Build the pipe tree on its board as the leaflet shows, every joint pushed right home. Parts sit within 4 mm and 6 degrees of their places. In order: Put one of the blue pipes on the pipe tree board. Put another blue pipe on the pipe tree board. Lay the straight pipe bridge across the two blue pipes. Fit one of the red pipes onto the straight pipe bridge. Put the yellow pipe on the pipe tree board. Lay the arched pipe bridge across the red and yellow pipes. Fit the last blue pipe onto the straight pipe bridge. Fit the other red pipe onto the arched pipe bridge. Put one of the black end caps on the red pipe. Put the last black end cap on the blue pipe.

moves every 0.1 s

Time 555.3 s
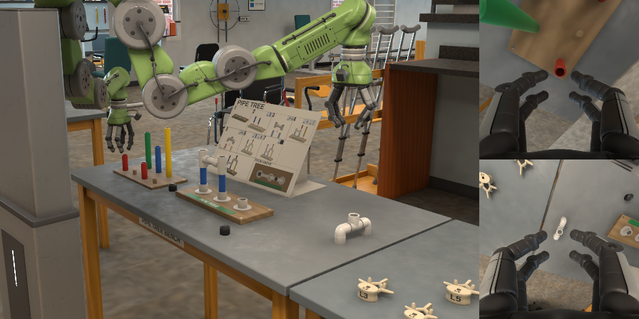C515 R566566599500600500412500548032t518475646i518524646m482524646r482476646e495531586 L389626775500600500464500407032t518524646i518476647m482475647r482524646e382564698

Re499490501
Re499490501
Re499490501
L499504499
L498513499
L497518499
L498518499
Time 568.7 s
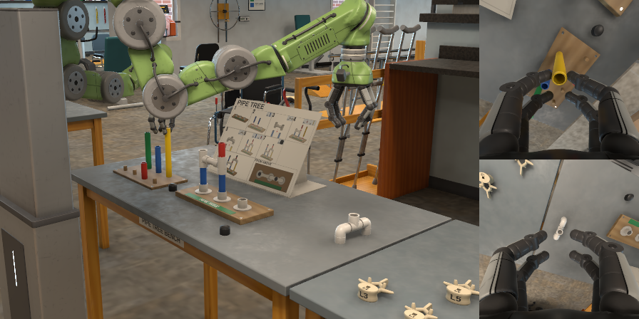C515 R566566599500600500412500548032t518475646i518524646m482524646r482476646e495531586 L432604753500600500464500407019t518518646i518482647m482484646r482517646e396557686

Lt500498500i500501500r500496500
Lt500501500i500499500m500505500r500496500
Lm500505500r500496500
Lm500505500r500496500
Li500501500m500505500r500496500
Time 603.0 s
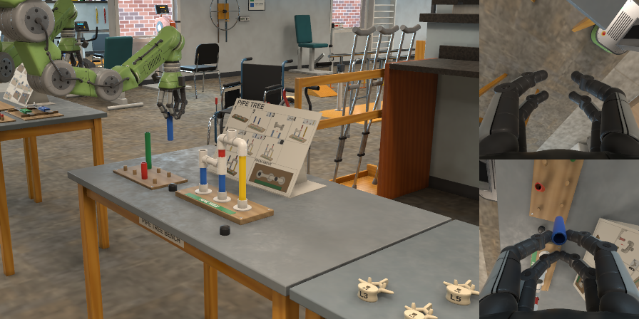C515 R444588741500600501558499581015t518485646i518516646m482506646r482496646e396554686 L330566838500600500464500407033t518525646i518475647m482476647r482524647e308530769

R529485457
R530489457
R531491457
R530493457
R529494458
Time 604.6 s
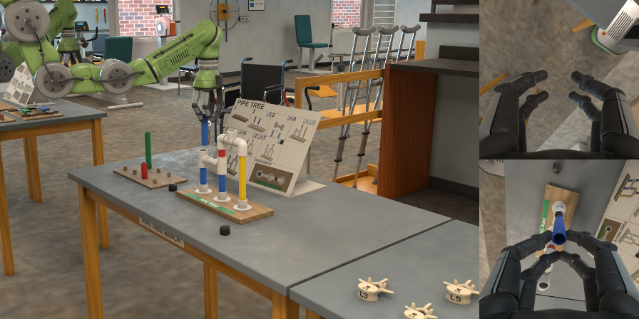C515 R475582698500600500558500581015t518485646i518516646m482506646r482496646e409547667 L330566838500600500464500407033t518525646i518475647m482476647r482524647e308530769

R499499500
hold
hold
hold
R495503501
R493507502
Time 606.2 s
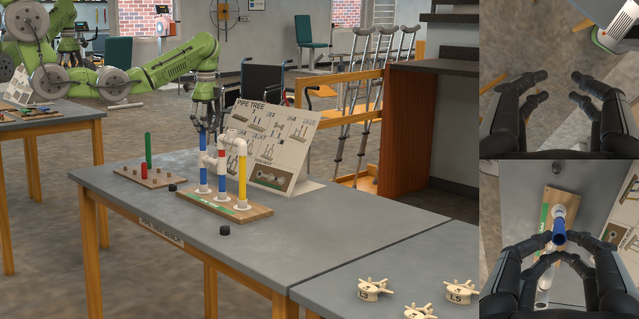C515 R473591699500600501558499581015t518485646i518516646m482506646r482496646e407552667 L330566838500600500464500407033t518525646i518475647m482476647r482524647e308530769

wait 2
Rt500512495i500482493m500481490r500519490
R499501499t500504498i500494498m500493497r500507497
Rt500499500i500501500m500501500r500499500
R499501498t500499500i500501500m500501500r500499500
Rt500498500i500502500m500502500r500498500
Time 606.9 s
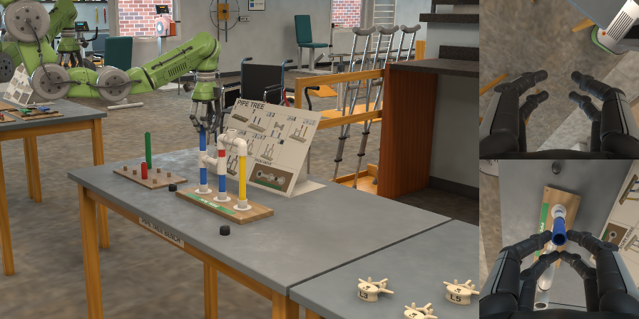C515 R473592699500600500558500581018t518483646i518518646m482508647r482494647e407552667 L330566838500600500464500407033t518525646i518475647m482476647r482524647e308530769

Rt500498500i500502500m500502500
R499499499t500494500i500505500m500507500r500493500
R499496499t500491501i500509501m500516500r500484500
R499488499t500493501i500507501r500484500
R499480499t500497500i500503500
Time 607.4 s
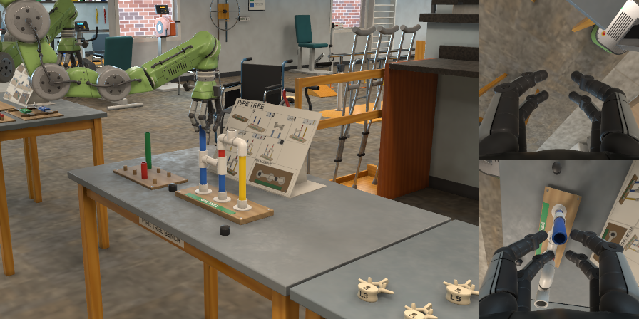C515 R473590699500600500558500581034t518475647i518525647m482520647r482481647e407551667 L330566838500600500464500407033t518525646i518475647m482476647r482524647e308530769

R496475501t500501500i500499500
R491473505
R481478513
R471486521
R465500526
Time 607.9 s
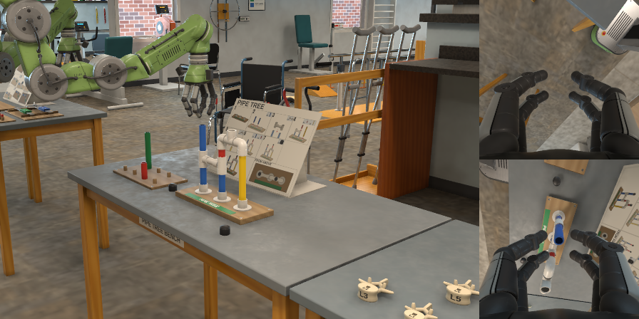C515 R468579703501600501558499581033t518476647i518525647m482524647r482476647e402543669 L330566838500600500464500407033t518525646i518475647m482476647r482524647e308530769

R463513528
R464523528
R466528526
R468530524
R469532523
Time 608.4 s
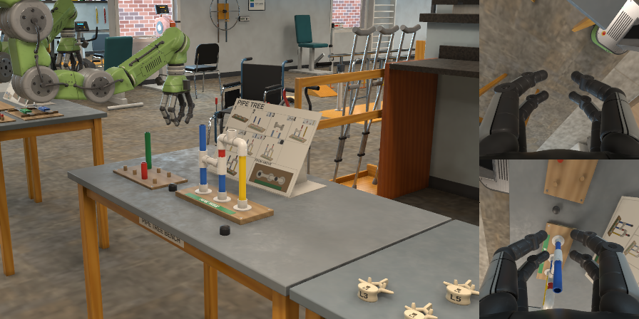C515 R447590720501600500558500581033t518476647i518524647m482524647r482476647e392555673 L330566838500600500464500407033t518525646i518475647m482476647r482524647e308530769

R469533523
R469533523
R469533522
R470533522
R472533522
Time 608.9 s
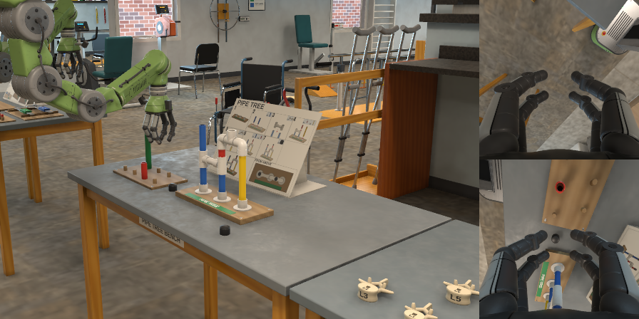C515 R430609733500600500558500581033t518476647i518524647m482524647r482476647e384570676 L330566838500600500464500407033t518525646i518475647m482476647r482524647e308530769

R473532520501501500500
R477529517
R482524513
R488517508
R494511503
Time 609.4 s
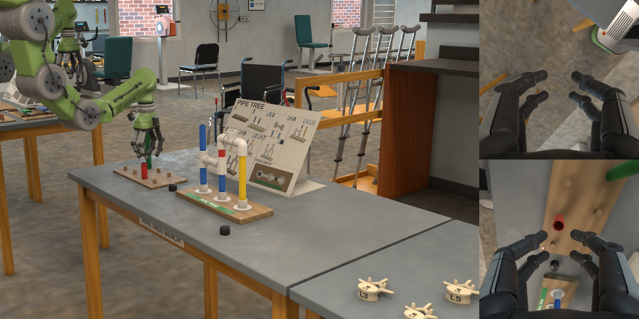C515 R419624743500600500559500581033t518476647i518524647m482524647r482476647e379576678 L330566838500600500464500407033t518525646i518475647m482476647r482524647e308530769

R498505500
R499501499
hold
Re500481500
Re501481500
Re501480500
R501499498
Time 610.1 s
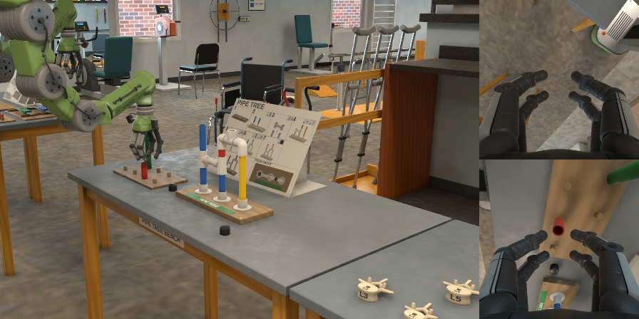C515 R418626743500600500559500581033t518476647i518524647m482524647r482476647e378577678 L330566838500600500464500407033t518525646i518475647m482476647r482524647e308530769

Re501480500
Re501480500
Re501480500
Re501481500
Re501481500
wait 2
R500509498
R500518498
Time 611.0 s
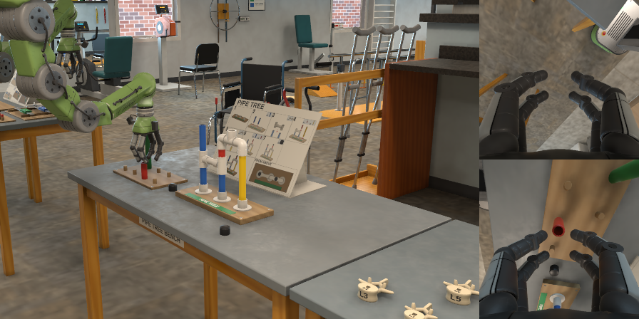C515 R419628743500600500559500581033t518476647i518524647m482524647r482476647e378577678 L330566838500600500464500407033t518525646i518475647m482476647r482524647e308530769

R500519499
R500515499
R500509498
hold
hold
Rt500503500i500497500m500497500r500503500
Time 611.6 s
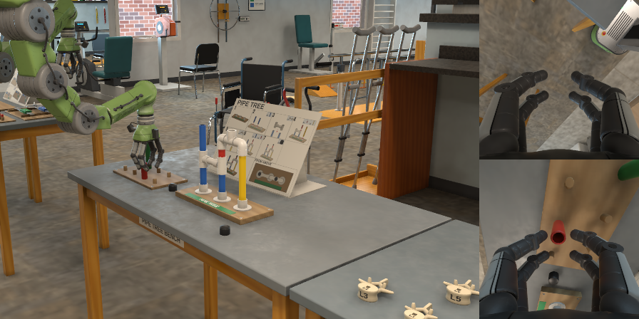C515 R419634743500600500559500581032t518476647i518524647m482524647r482476647e378579677 L330566838500600500464500407033t518525646i518475647m482476647r482524647e308530769

Rt500505500i500495500m500495500r500506500
Rt500505500i500495500
Rt500505500i500495500m500495500r500506500
Rt500505500i500495500m500495500r500506500
Rt500505500i500495500m500495500r500506500
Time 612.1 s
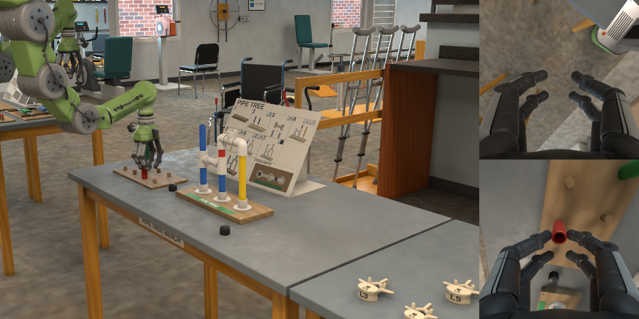C515 R419634743500600500559500581019t518483647i518518647m482517647r482484647e378579677 L330566838500600500464500407033t518525646i518475647m482476647r482524647e308530769

Rt500501500i500498500m500495500r500506500
Rt500499500i500499500m500495500r500506500
Rm500495500r500506500
Rm500495500r500506499
Rm500495500r500506499
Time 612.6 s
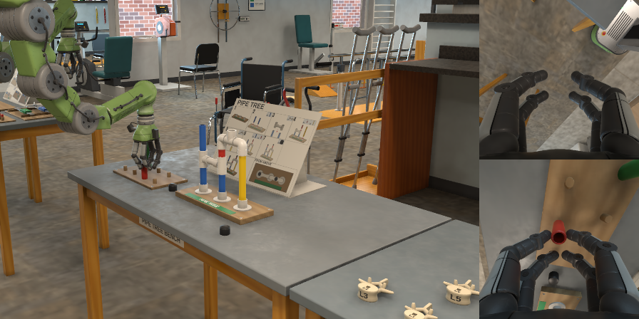C515 R419634743500600500559500581020t518482647i518518647m482510647r482493647e378579677 L330566838500600500464500407033t518525646i518475647m482476647r482524647e308530769

Rm500495500
Rm500495500
Rt500505498i500493497m500495497r500504498
Rt500512496i500483494m500486493r500514493
Rt500517493i500475489m500479487r500522487
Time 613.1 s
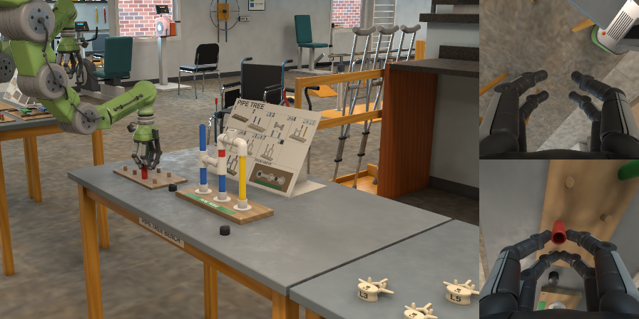C515 R419634743500600500559500581016t518484646i518516646m482507646r482495646e378579677 L330566838500600500464500407033t518525646i518475647m482476647r482524647e308530769

R499498499t500518492i500475488m500477487r500523486
R499489499i500475488r500522487
R501479498
R504471495
R508466490500501501500
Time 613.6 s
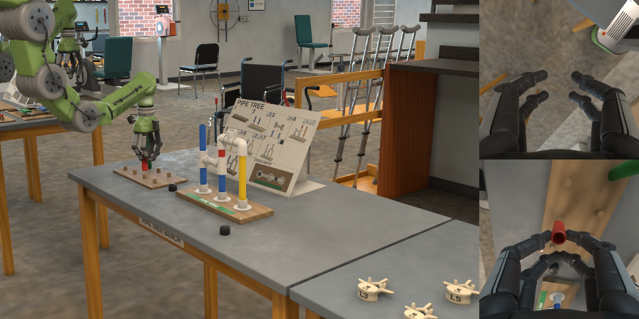C515 R420624742500600501559499581015t518484646i518515646m482506646r482496645e379577677 L330566838500600500464500407033t518525646i518475647m482476647r482524647e308530769

R516463482499502501500
R523462475499502500500
R527464472499502500500
R528466470499502501500
R528466469499502501500
